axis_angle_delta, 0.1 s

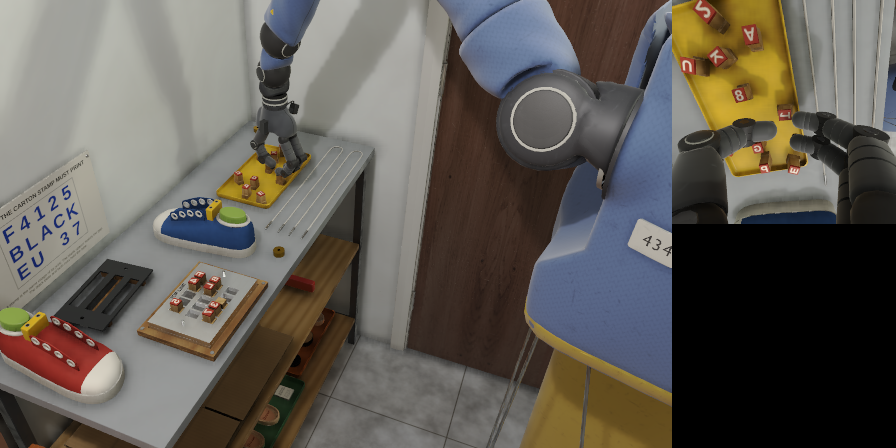R -84 -920 871, 1 0 -100, 0 100 0, 16, tips 0 -20 159, 15 18 161, -15 18 160. Base. Camera 856 -39 1670, -64 -47 -60, -61 80 2

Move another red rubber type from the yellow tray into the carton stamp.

position: 0.0 0.1 -0.7; rotation: 0.12 -0.07 0.99 0.2; gripper: 1.6; thumb: 0.0 0.0 0.0; index: 0.0 0.0 0.0; middle: 0.0 0.0 0.0
base: 0.0 0.0 0.0
